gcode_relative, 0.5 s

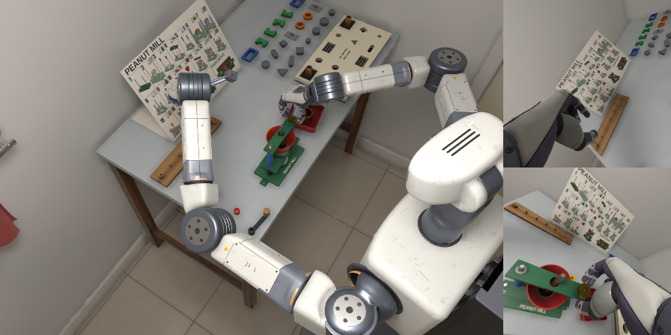R 573 -203 178, -1 -1 -100, 100 -1 -1, 35, tips 16 21 125, 23 72 126, 6 71 125, -10 40 66, -22 39 60. L 728 42 304, 0 0 -100, -94 33 0, 15, tips 15 -25 125, 15 -68 125, 6 -43 74, -10 -40 66, -21 -40 59. Base. Camera 45 480 1268, 38 -36 -85, -71 -70 -2

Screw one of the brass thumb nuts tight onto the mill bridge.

T1 G91 G1 X0.5 Y-0.6 Z0.1 A-0.3 B-0.3 C46.7 S35.0
T2 G91 G1 X0.0 Y0.0 Z0.0 A0.0 B0.0 C0.0 S15.6
